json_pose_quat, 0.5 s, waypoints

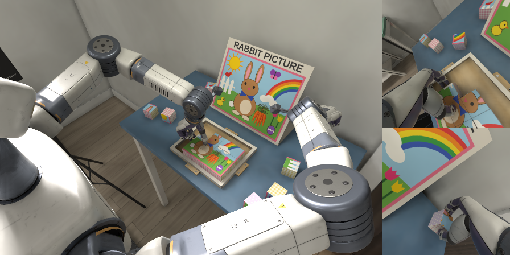R 765 -278 954, 19 -27 -95, 98 9 17, 40, tips 15 20 124, 24 75 125, 6 76 125, -10 43 56, -22 41 51. L 506 44 909, 2 -31 -95, 0 -95 31, 54, tips 15 -13 124, 24 -82 125, 7 -82 125, -10 -40 66, -21 -39 59. Base. Camera 127 -376 1588, 44 52 -73, 69 -72 -10
{"right": {"position": [0.765, -0.278, 0.954], "rotation": [0.163, 0.675, 0.719, -0.032], "gripper": 0.040, "thumb": [0.015, 0.020, 0.124], "index": [0.024, 0.075, 0.125], "middle": [0.006, 0.076, 0.125], "ring": [-0.010, 0.043, 0.056], "little": [-0.022, 0.041, 0.051]}, "left": {"position": [0.506, 0.044, 0.909], "rotation": [0.157, 0.988, 0.002, 0.010], "gripper": 0.054, "thumb": [0.015, -0.013, 0.124], "index": [0.024, -0.082, 0.125], "middle": [0.007, -0.082, 0.125], "ring": [-0.010, -0.040, 0.066], "little": [-0.021, -0.039, 0.059]}, "base": [0.000, 0.000, 0.000]}

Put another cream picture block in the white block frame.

{"right": {"position": [0.689, -0.329, 0.948], "rotation": [0.150, 0.806, 0.569, -0.065], "gripper": 0.026, "thumb": [0.017, 0.040, 0.120], "index": [0.023, 0.065, 0.123], "middle": [0.006, 0.067, 0.123], "little": [-0.021, 0.041, 0.051]}, "left": {"position": [0.541, 0.085, 0.930], "rotation": [0.114, 0.989, -0.090, -0.003], "gripper": 0.053}}
